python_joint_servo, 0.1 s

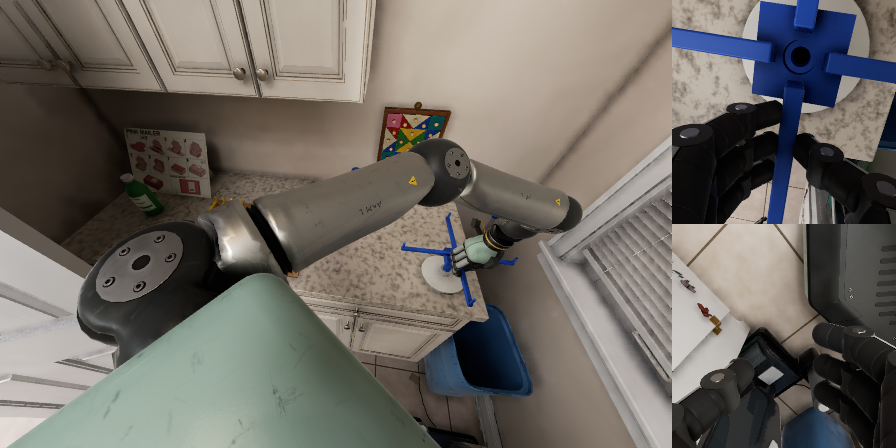R joints 12 29 -122 48 4 -17 26, 60 -327 558, -1 0 -100, 0 100 0, 40, tips 0 -30 145, 23 28 146, 0 28 146, -23 28 146. L joints 95 -10 -129 47 -70 26 -82, 636 33 1065, 0 14 -99, 62 -77 -11, 6, tips 0 14 144, 23 -9 146, 0 -10 146, -23 -11 146. Torso joints 940. Base. Head 45 48. Camera 111 53 1664, 47 47 -74, 70 -71 0
right.servo_j([0.204, 0.513, -2.134, 0.846, 0.078, -0.301, 0.461])
right.gripper.move(0.040)
right.move_thumb(0.000, -0.030, 0.145)
right.move_index(0.023, 0.028, 0.146)
right.move_middle(0.000, 0.028, 0.146)
right.move_ring(-0.023, 0.028, 0.146)
left.servo_j([1.658, -0.176, -2.258, 0.821, -1.216, 0.457, -1.435])
left.gripper.move(0.006)
left.move_thumb(0.000, 0.014, 0.144)
left.move_index(0.023, -0.009, 0.146)
left.move_middle(0.000, -0.010, 0.146)
left.move_ring(-0.023, -0.011, 0.146)
torso.move(0.940)
base.move(0.000, 0.000, 0.000)
head.move(0.780, 0.838)

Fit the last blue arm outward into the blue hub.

left.servo_j([1.643, -0.189, -2.266, 0.793, -1.217, 0.464, -1.428])
left.gripper.move(0.000)
left.move_thumb(0.000, -0.008, 0.133)
left.move_index(0.023, 0.004, 0.140)
left.move_middle(0.000, 0.005, 0.140)
left.move_ring(-0.023, 0.002, 0.140)
head.move(0.778, 0.838)
